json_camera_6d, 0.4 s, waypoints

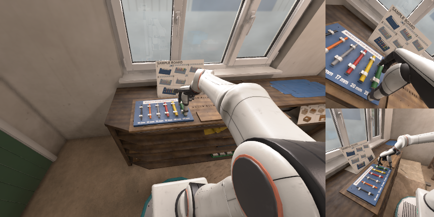R 137 -14 729, 0 75 66, -13 -66 74, 98, tips 23 0 179, 27 136 180, 5 103 172, -15 58 89, -30 56 81. Base. Head -7 42. Camera 578, 0 -74 -67
{"arm": {"position": [0.137, -0.014, 0.729], "rotation": [-0.992, 0.087, -0.095, -0.129, -0.657, 0.743], "gripper": 0.098, "thumb": [0.023, 0.000, 0.179], "index": [0.027, 0.136, 0.180], "middle": [0.005, 0.103, 0.172], "ring": [-0.015, 0.058, 0.089], "little": [-0.030, 0.056, 0.081]}, "base": [0.000, 0.000, 0.000], "head": [-0.122, 0.733]}

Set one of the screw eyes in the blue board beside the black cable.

{"arm": {"position": [0.137, -0.014, 0.730], "rotation": [-0.992, 0.087, -0.095, -0.129, -0.657, 0.743], "gripper": 0.136, "thumb": [0.022, -0.016, 0.175], "index": [0.034, 0.150, 0.177], "middle": [0.009, 0.149, 0.178], "ring": [-0.014, 0.058, 0.093], "little": [-0.030, 0.055, 0.084]}, "base": [0.000, 0.000, 0.000], "head": [-0.122, 0.732]}
